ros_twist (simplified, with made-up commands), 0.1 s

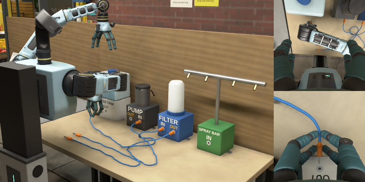R 448 90 57, -6 0 -100, 8 100 0, 2, tips 18 -8 132, 19 9 132, -19 12 130, -19 -12 130. L 468 17 456, 0 0 -100, 0 -100 0, 112, tips 19 66 131, 19 -66 131, -19 -66 131, -19 66 131. Base. Camera -929 -1292 735, 76 59 -27, 61 -79 -1

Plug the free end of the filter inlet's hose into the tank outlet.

right_twist: {linear: {x: 0.054, y: -0.005, z: 0.002}, angular: {x: 0.03, y: 0.03, z: 0.00}}
right_gripper: {position: 0.000}
right_thumb: {thumb_x: 0.000, thumb_y: 0.000, thumb_z: 0.000}
right_index: {index_x: 0.000, index_y: 0.000, index_z: 0.000}
right_middle: {middle_x: 0.000, middle_y: 0.000, middle_z: 0.000}
right_ring: {ring_x: 0.000, ring_y: 0.000, ring_z: 0.000}
left_twist: {linear: {x: 0.000, y: 0.000, z: 0.000}, angular: {x: 0.00, y: 0.00, z: 0.00}}
left_gripper: {position: 0.112}
left_thumb: {thumb_x: 0.000, thumb_y: 0.000, thumb_z: 0.000}
left_index: {index_x: 0.000, index_y: 0.000, index_z: 0.000}
left_middle: {middle_x: 0.000, middle_y: 0.000, middle_z: 0.000}
left_ring: {ring_x: 0.000, ring_y: 0.000, ring_z: 0.000}
cmd_vel: {linear: {x: 0.000, y: 0.000}, angular: {z: 0.00}}
